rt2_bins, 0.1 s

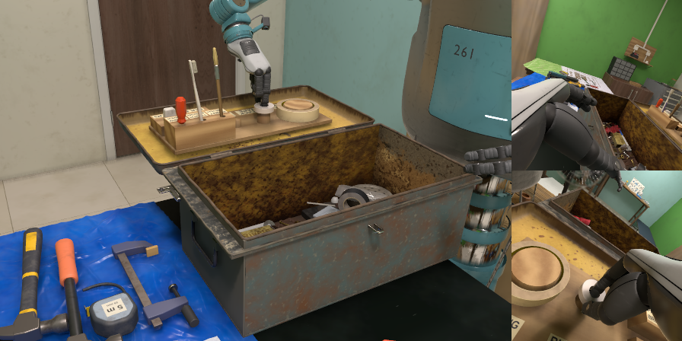R 377 -368 939, -9 6 -99, 32 95 3, 1, tips 16 36 124, 16 59 126, 7 45 62. L 377 159 1005, 1 -92 -39, -99 4 -12, 96, tips 15 12 123, 21 -106 124, 4 -106 125. Base. Camera 1090 452 1321, -58 -68 -45, -77 64 2

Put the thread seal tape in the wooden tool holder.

0 128 128 128 128 127 128 255 128 128 128 128 128 128 128 128 128 128 128 128 128 128 128 0 128 128 128 128 128 128 128 128 128 128 128 128
